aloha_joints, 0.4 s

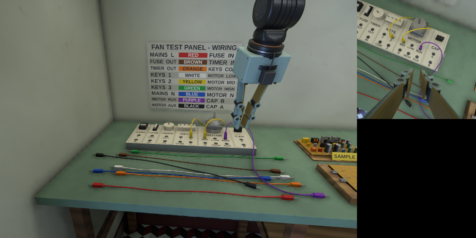R joints 75 38 133 1 -7 -1, 195 -631 169, 7 -27 -96, -97 -25 0, 20. Torso joints 241. Base. Camera 361 2 416, 8 -93 -36, -100 -8 1
[1.315, 0.670, 2.313, 0.014, -0.125, -0.012, 0.11, 0.241, 0.000, 0.000, 0.000]

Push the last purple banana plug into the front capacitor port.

[1.325, 0.683, 2.253, -0.259, 0.172, 0.031, 0.11, 0.241, 0.000, 0.000, 0.000]
